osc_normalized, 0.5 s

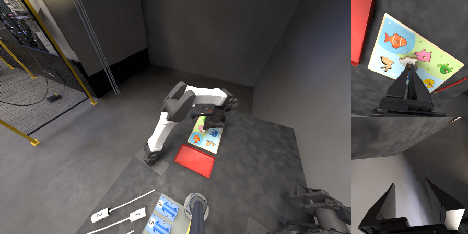R 267 -322 964, 98 14 -14, -10 96 28, 75. L 374 129 918, 0 1 -100, 91 42 1, 6. Camera -93 43 1495, 57 36 -73, 54 -84 0

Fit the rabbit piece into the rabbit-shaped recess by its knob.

[0.000, 0.000, 0.000, 0.000, 0.000, 0.000, -1.00, -0.190, -0.287, -0.019, 0.004, 0.007, -0.557, 1.00]
